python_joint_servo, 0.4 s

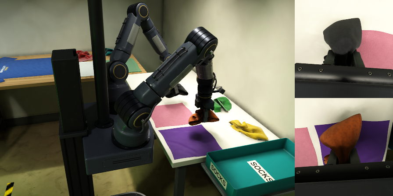R joints -19 52 8 96 -40 44 56, 469 -9 902, 7 0 -100, 0 -100 0, 20. L joints 17 30 -8 112 -25 15 -3, 460 352 902, 30 0 -95, 0 -100 0, 30. Torso joints 566. Base. Camera -120 -1005 1568, 25 86 -44, 96 -28 1
right.servo_j([-0.332, 0.915, 0.146, 1.677, -0.697, 0.765, 0.973])
right.gripper.move(0.020)
left.servo_j([0.291, 0.515, -0.142, 1.960, -0.431, 0.268, -0.058])
left.gripper.move(0.030)
torso.move(0.566)
base.move(0.000, 0.000, 0.000)

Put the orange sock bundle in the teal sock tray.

right.servo_j([-0.271, 0.881, 0.144, 1.688, -0.696, 0.765, 0.907])
right.gripper.move(0.018)
left.servo_j([0.244, 0.515, -0.170, 1.977, -0.438, 0.257, -0.024])
